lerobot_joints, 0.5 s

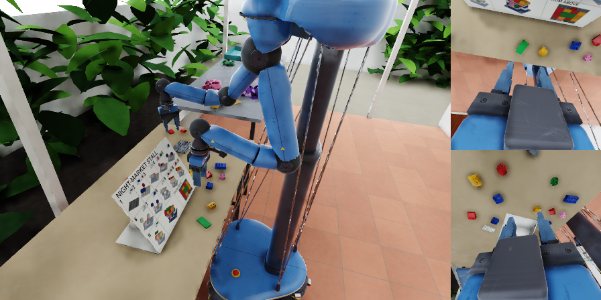R joints -9 27 73 7 -110 64, 550 -115 224, -19 9 -98, -79 -60 10, 46. L joints 4 -27 136 0 -109 -4, 260 230 234, 0 0 -100, 0 -100 0, 50. Torso joints 804. Base. Camera -28 974 898, 21 -81 -55, -96 -28 5
{"right_j1.pos": -8.9, "right_j2.pos": 27.3, "right_j3.pos": 72.9, "right_j4.pos": 7.1, "right_j5.pos": -110.1, "right_j6.pos": 64.0, "right_grip.pos": 49, "left_j1.pos": 4.2, "left_j2.pos": -26.9, "left_j3.pos": 136.3, "left_j4.pos": -0.2, "left_j5.pos": -109.4, "left_j6.pos": -4.4, "left_grip.pos": 53, "t1.pos": 803.6, "forward.pos": 0.0, "left.pos": 0.0, "turn_left.pos": 0.0}

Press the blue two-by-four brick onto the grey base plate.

{"right_j1.pos": -5.8, "right_j2.pos": 31.8, "right_j3.pos": 58.8, "right_j4.pos": 38.2, "right_j5.pos": -112.2, "right_j6.pos": 96.3, "right_grip.pos": 49, "left_j1.pos": 4.2, "left_j2.pos": -27.0, "left_j3.pos": 136.3, "left_j4.pos": -0.2, "left_j5.pos": -109.4, "left_j6.pos": -4.3, "left_grip.pos": 53, "t1.pos": 803.6, "forward.pos": -0.1, "left.pos": -0.2, "turn_left.pos": 0.0}
